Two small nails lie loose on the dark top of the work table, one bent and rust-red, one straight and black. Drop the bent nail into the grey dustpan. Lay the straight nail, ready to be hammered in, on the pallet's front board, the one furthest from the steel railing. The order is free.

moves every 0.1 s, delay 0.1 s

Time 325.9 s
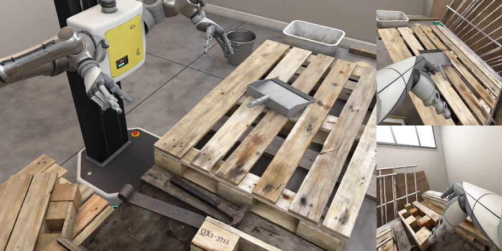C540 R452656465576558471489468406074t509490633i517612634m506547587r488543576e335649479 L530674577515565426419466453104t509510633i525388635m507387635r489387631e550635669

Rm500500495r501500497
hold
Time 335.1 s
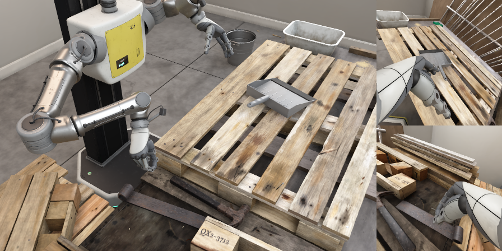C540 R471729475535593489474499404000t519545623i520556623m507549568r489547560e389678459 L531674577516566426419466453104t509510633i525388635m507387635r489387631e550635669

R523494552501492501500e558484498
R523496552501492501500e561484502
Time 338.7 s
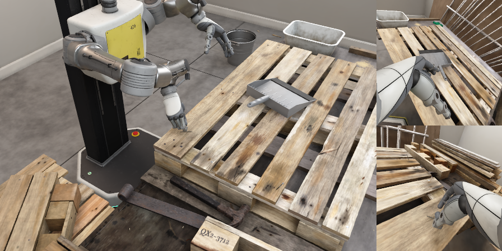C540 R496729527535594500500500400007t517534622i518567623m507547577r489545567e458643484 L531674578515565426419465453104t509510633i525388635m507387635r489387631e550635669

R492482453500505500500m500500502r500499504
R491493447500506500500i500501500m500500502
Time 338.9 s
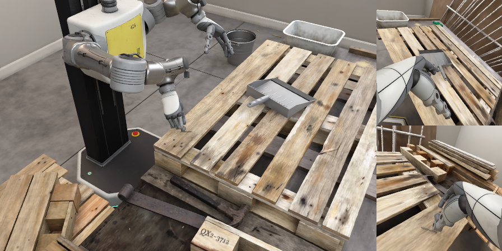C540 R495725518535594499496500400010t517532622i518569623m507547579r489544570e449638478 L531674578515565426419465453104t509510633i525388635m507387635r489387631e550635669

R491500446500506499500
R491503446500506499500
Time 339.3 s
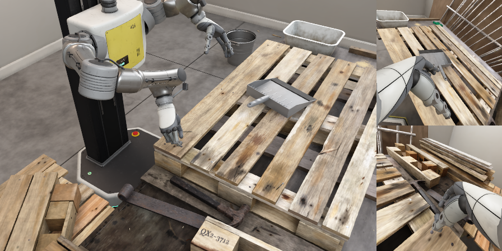C540 R492726496535593496488500401011t517532622i518570623m507547580r489544571e430637468 L531674578515565426419466453104t509510633i525388635m507387635r489387631e550635669

R492503446499506499500
R492503446500506499500
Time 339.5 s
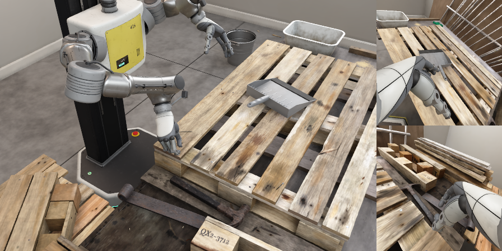C540 R491727484536593494484500401011t517532622i518570623m507547580r489544571e422637465 L531674578515565426419466453104t509510633i525388635m507387635r489387631e550635669

R492503447500506499500
R492504447499506499500
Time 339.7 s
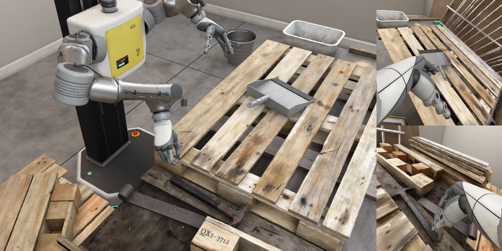C540 R489728473536593493480500402011t517532622i518570623m507547580r489544571e414638463 L531674578515565426419466453104t509510633i525388635m507387635r489387631e550635669

R493507447499506499500
R494510448499506499500
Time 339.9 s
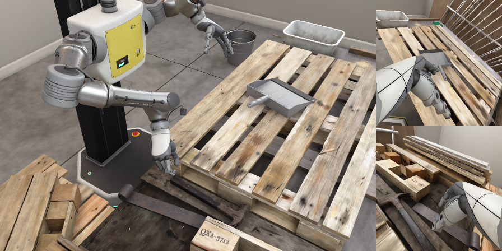C540 R488729462536593491476500403011t517532622i518570623m507547580r489544571e409639462 L531674578515565426419466453104t509510633i525388635m507387635r489387631e550635669

R496514449500506499500
R498518451499506499500
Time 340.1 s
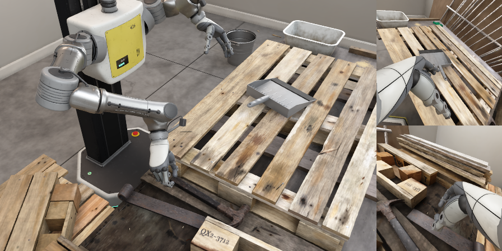C540 R487732451536593490472500404011t517532622i518570623m507547580r489544571e406641461 L531674578515565426419466453104t509510633i525388635m507387635r489387631e550635669

R500525453499507499500
R503532459499507499500
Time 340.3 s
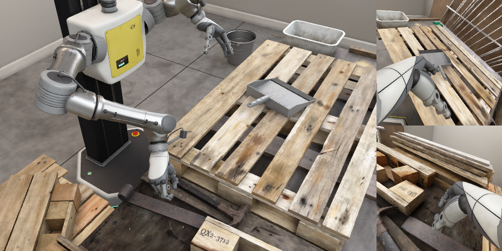C540 R487737441536593488467500405011t517532622i518570623m507547580r489544571e406644460 L531674577515565426419466453104t509510633i525388635m507387635r489387631e550635669

R507537467499506499500
R510540476499505499500
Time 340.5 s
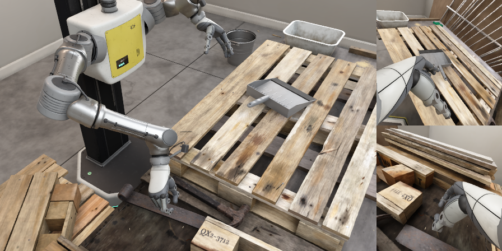C540 R488745433535593486463500407011t517532622i518570623m507547580r489544571e409649460 L531674577515565426419466453104t509510633i525388635m507387635r489387631e550635669

R510538486499504499500
R509532494
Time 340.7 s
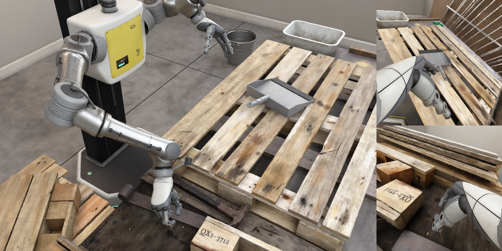C540 R490753429535592485460500408011t517532622i518570623m507547580r489544571e414655460 L531674577515565426419466453104t509510633i525388635m507387635r489387631e550635669

R507521499500501499500e517515503
R504511501500501499500
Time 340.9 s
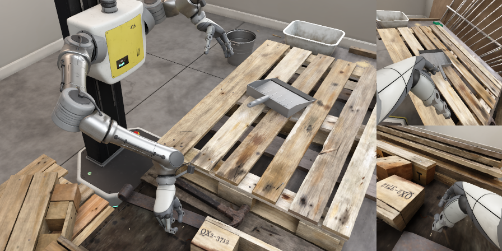C540 R492758429536592485460500408011t517532622i518570623m507547580r489544571e417658461 L531674577515565426419466453104t509510633i525388635m507387635r489387631e550635669

hold
R500500501
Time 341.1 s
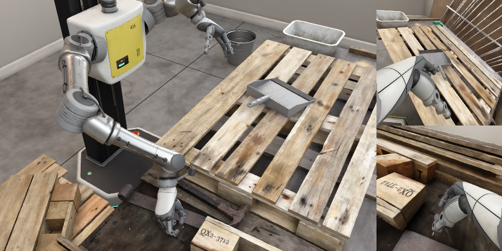C540 R492759429536592484459500409011t517532622i518570623m507547580r489544571e418659461 L531674578515565426419466453104t509510633i525388635m507387635r489387631e550635669

hold
hold
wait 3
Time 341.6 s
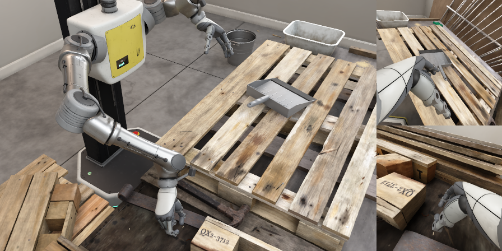C540 R492759429536592484459500409011t517532622i518570623m507547580r489544571e418659461 L531674578515565426419466453104t509510633i525388635m507387635r489387631e550635669

R500498502
hold
hold
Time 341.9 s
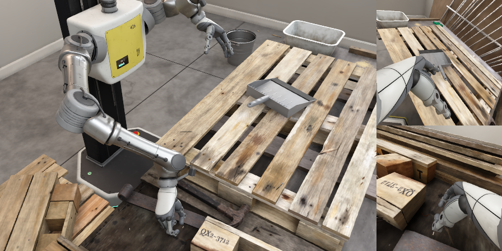C540 R493759429536592484459500409011t517532622i518570623m507547580r489544571e418659461 L531674577515565426419466453104t509510633i525388635m507387635r489387631e550635669

R500499501
hold
R501500500
R506504498501500503500
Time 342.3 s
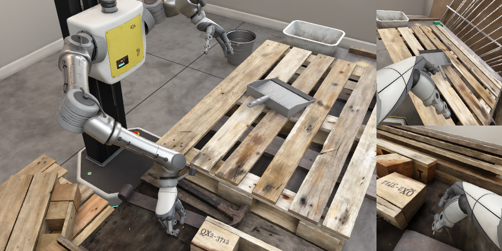C540 R493759429536592484459500409011t517532622i518570623m507547580r489544571e418659461 L531674577515565426419466453104t509510633i525388635m507387635r489387631e550635669

R512510496502500505500
R518516493503500507500
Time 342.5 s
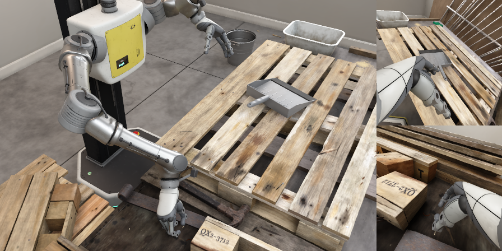C540 R495761428532593486459500409011t517532622i518570623m507547580r489544571e422661462 L531674578516565426419466453104t509510633i525388635m507387635r489387631e550635669

R519521492504500508500
R515520494503500507500
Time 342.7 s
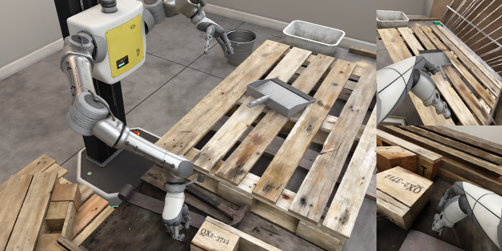C540 R499766426527596489459501409011t517532622i518570623m507547580r489544571e427665464 L531674577516565426419466453104t509510633i525388635m507387635r489387631e550635669

R509517497502500505500
R503512499
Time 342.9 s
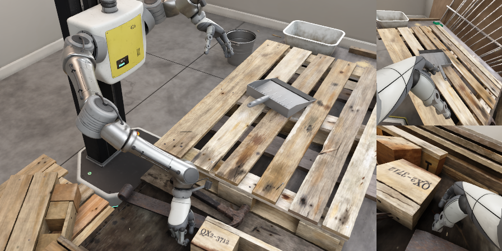C540 R501770426523597490459500409011t517532622i518570623m507547580r489544571e431669466 L531674577515565426419466453104t509510633i525388635m507387635r489387631e550635669

R501507500500500501500
R500503501
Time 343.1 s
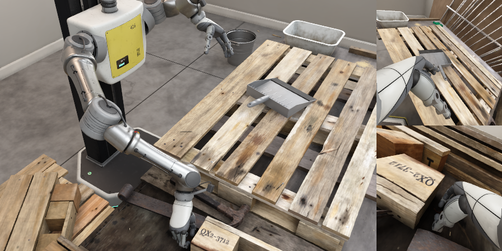C540 R501772425522597490459500409011t517532622i518570623m507547580r489544571e432670466 L531674578515565426419466453104t509510633i525388635m507387635r489387631e550635669

hold
Ri499500501
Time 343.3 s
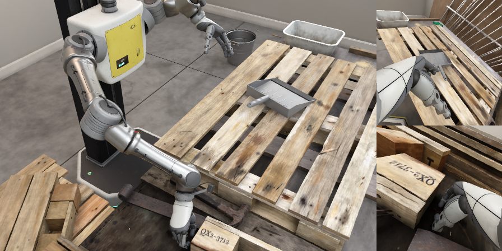C540 R501772425522597490459500409010t517532622i518570623m507547580r489544571e433671466 L531674578515565426419466453104t509510633i525388635m507387635r489387631e550635669

hold
Rt500501501
R499501501t501504501i501496501
hold
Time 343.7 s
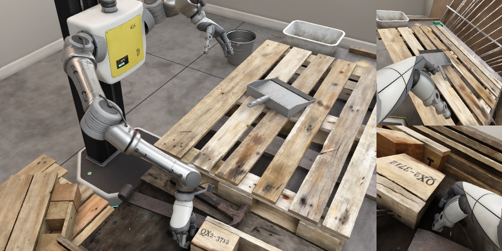C540 R501772425522597490459500409009t517533622i518569624m507547580r489544571e433671466 L531674578515565426419466453104t509510633i525388635m507387635r489387631e550635669

Rt501505500i501495500
R499502501t501505500i500495500
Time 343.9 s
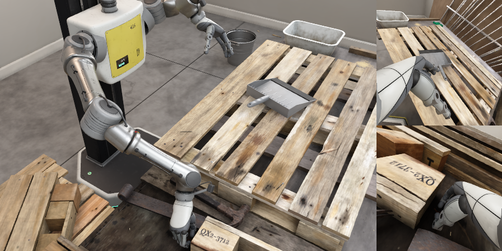C540 R501772425522597490459500409005t517536622i519566624m507547580r489544571e433671466 L531674578515565426419466453104t509510633i525388635m507387635r489387631e550635669

Rt501505500i500495500
R499502501t501505500i500496500
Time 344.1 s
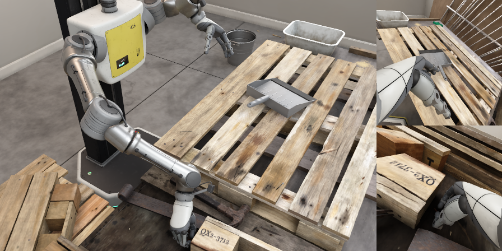C540 R501772425522597490459500409000t518539622i519563623m507547580r489544571e433671466 L531674578515565426419466453104t509510633i525388635m507387635r489387631e550635669

Rt501505500i501496500
Ri500496500
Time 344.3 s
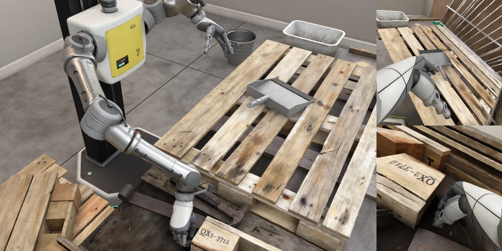C540 R501772425522597490459500409000t518542622i519561623m507547580r489544571e433671466 L531674578515565426419466453104t509510633i525388635m507387635r489387631e550635669

Rt500499500i500501500
Rt500503499i500498499r500500499
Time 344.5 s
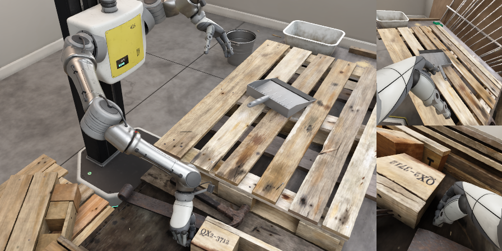C540 R501772425522597490459500409000t518542622i519560623m507547580r489544571e433671466 L531674578515565426419466453104t509510633i525388635m507387635r489387631e550635669

Rt501506497i501495497m500500497r500500497
Rt501508497i501493497
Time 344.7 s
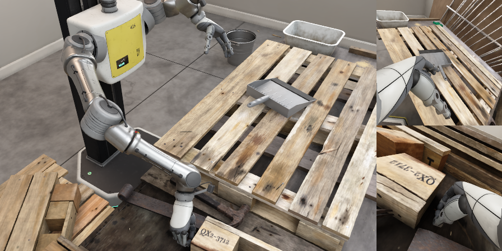C540 R501772425522597490459500409000t518542622i519561623m507547579r489544570e433671466 L531674578515565426419466453104t509510633i525388635m507387635r489387631e550635669

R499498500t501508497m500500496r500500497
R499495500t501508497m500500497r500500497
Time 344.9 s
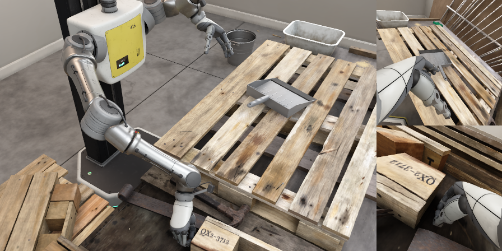C540 R501772426522597490459500409000t518542622i519560623m507547577r489544568e433671466 L531674578515565426419466453104t509510633i525388635m507387635r489387631e550635669

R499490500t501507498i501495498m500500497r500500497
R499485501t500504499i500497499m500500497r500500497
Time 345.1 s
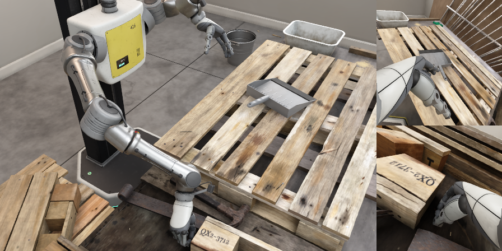C540 R501771425522597490459500409000t518542622i519560623m507547575r489544566e432670466 L531674577515565426419466453104t509510633i525388635m507387635r489387631e550635669

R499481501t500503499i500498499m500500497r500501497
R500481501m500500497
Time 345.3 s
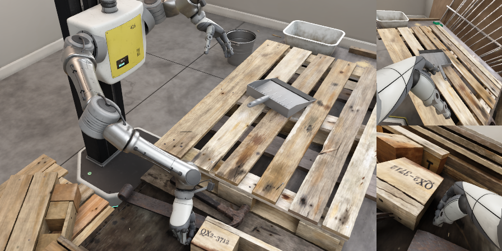C540 R501767425522597490459500409000t518542622i519560623m507547573r489544565e431667465 L531674578515565426419466453104t509510633i525388635m507387635r489387631e550635669

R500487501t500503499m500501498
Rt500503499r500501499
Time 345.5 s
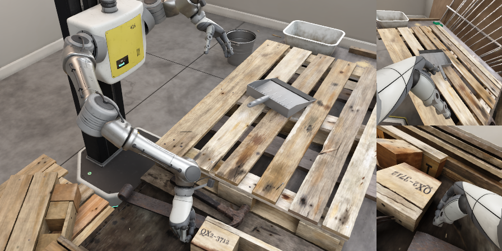C540 R501764425522597490459500409000t518542622i519560623m507547571r489545563e430665465 L531674578515565426419466453104t509510633i525388635m507387635r489387631e550635669

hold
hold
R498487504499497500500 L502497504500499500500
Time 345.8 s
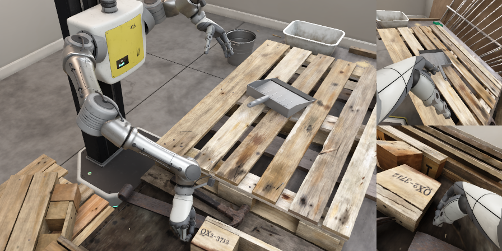C540 R501764425522597490459500409000t518542622i519560623m507548571r489546563e430665465 L531674577515565426419466453104t509510633i525388635m507387635r489387631e550635669

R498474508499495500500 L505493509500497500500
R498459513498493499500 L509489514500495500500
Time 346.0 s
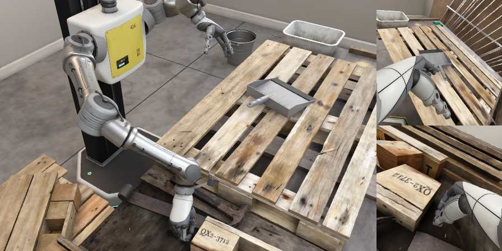C540 R501761426522597490461499408000t518542622i519560623m507548571r489546563e428661464 L532674578516566426419466452104t509510633i525388635m507387635r489387631e550634671

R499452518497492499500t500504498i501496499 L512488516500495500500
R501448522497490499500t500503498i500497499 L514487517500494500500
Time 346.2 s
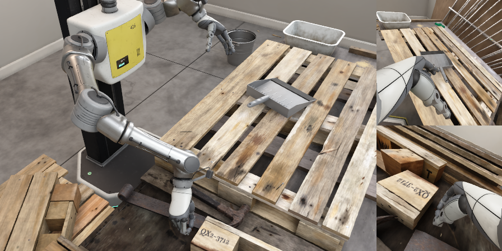C540 R501753429524597490466498406000t518542622i519560623m507548571r489546563e424655463 L534671581519566427421466449104t509510633i525388635m507387635r489387631e549633675

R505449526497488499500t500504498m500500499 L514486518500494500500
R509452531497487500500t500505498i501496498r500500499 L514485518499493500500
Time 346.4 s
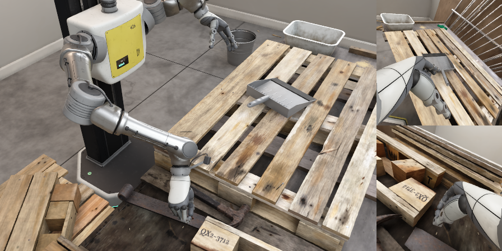C540 R501742434525596489473496404000t518542622i519560623m507548571r489546563e421648463 L537669585522566428423465446104t509510633i525388635m507387635r489387631e547632680

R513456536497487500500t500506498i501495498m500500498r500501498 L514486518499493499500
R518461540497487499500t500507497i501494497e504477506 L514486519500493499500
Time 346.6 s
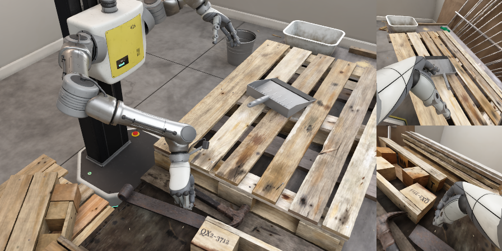C540 R503732440526596489482494402000t518542622i519560623m507548570r489546562e419642463 L540666588525565428426465442104t509510633i525388635m507387635r489387631e545632684

R522467543496486499500t500508497i501493497e511479508 L513486519500494500500
R525474546496486499500t500508497r500500499 L512486520500494500500
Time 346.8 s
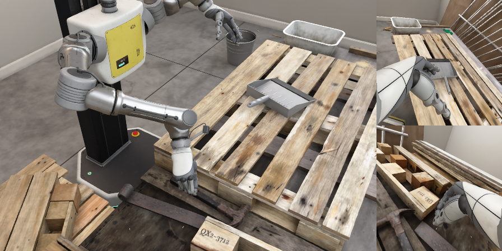C540 R508725448528595489491491401000t518542622i519560623m507548569r489547561e421638465 L543663592529565430429466439104t509510633i525388635m507387635r489387631e543631688

R528480547496486499500t500505498i501496498m500501499 L512486520500494500500
R530487547497486499500t500503499i501498499 L511485520500493500500
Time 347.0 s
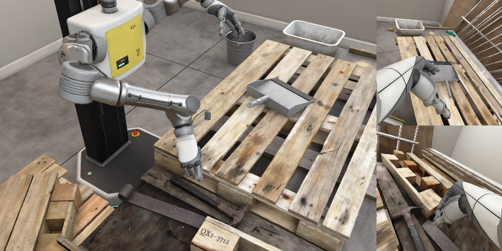C540 R513720458530595489501488401000t518542622i519560623m507548569r489547561e425635467 L546661596531565431431465436104t509510633i525388635m507387635r489387631e541630692

R531491548497487499500t500502499m500500501r500499501 L511485520500493500500
R531494549497487499500m500499502r500499502 L510486520500493499500
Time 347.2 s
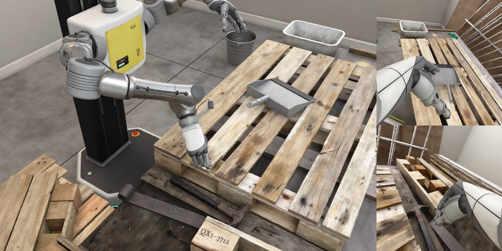C540 R519718467531594490511486402000t518542622i520560623m507549568r489546560e431635469 L548658600534565433435465433104t509510633i525388635m507387635r489387631e539629696

R532495548496487499500m500499503 L510486521500493499500
R532496548496486498500e534498518 L509486521500494500500
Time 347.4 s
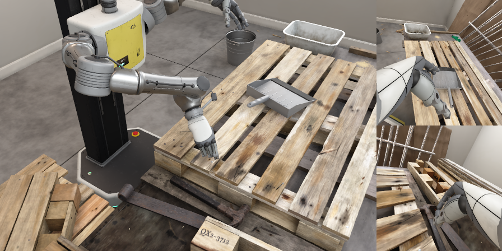C540 R524717475533594490517484403000t518542622i520560623m507548569r489546561e434634470 L550656603537565434437465431104t509510633i525388635m507387635r489387631e538629697

R531496548496486498500 L508485521500494500500
R531495548497486499500 L508485521500493500500
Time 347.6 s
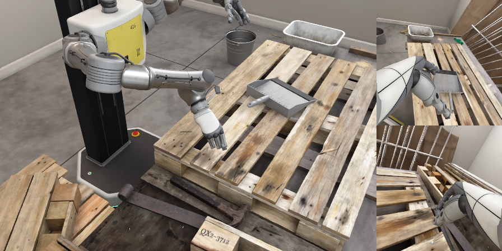C540 R533716487535593491529480406000t518542622i520560623m507548571r489545562e444634476 L553652609540565436441465427104t509510633i525388635m507387635r489387631e534628702

R532495547497487499500 L507486521500493500500
R532495547496487498500 L507487519500494500500
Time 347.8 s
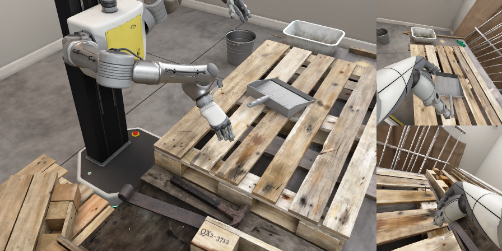C540 R540715497536593492538478410000t518542622i520560623m507548571r489545562e451634481 L555649614543565438445465424104t509510633i525388635m507387635r489387631e532628705

R531495548496486498500t500504498i500497498r500500501 L506488518500495499500
R531495547496486498500t500503499 L504490514500496499500
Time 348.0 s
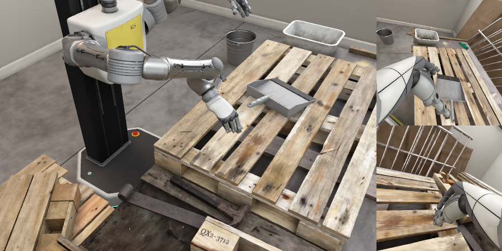C540 R546714507537592492545475415000t518542622i520560623m507548571r489545562e457634486 L557647617546565440448465422104t509510633i525388635m507387635r489387631e530627708

R531495547497486498500t500504498i500496498m500500499 L502492510501497500500
R531495547497486498500t500505498r500501499 L501495505501498500500
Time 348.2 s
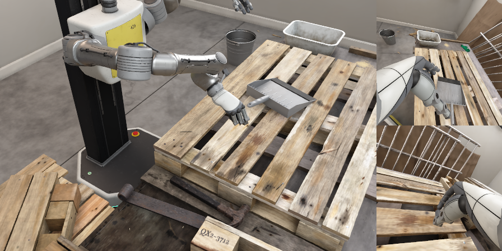C540 R553713517539592494553472420000t518542622i519561623m507548571r489545563e463635491 L558645621548565441449465421104t509510633i525388635m507387635r489387631e529627709

R531495547497486498500t500506498i501494498m500500498r500501498
R531495547496486498500i501494497
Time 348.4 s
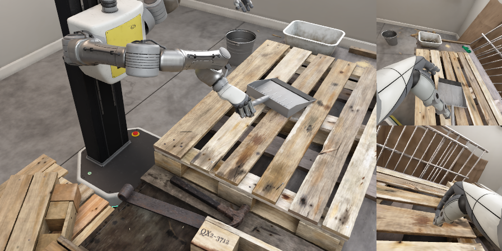C540 R560713527540592495561470427000t518542622i519561623m507548570r489546562e468635497 L558644621548566442451466420104t509510633i525388635m507387635r489387631e529627709

R531495547496486498500t500507497i501493496m500501498
R531495547497486498500t500508497r500500499
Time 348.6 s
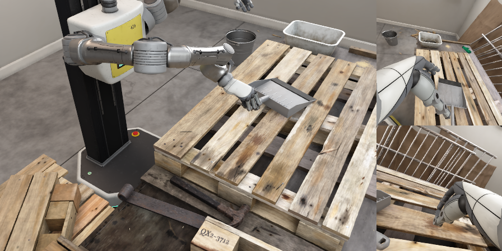C540 R566712537541591497567467434000t518542622i519560623m507548569r489546561e473636503 L559644621548566442451466420104t509510633i525388635m507387635r489387631e529627709

R531494547497487498500t501508497i502492497
R532494547497487498500t501508497
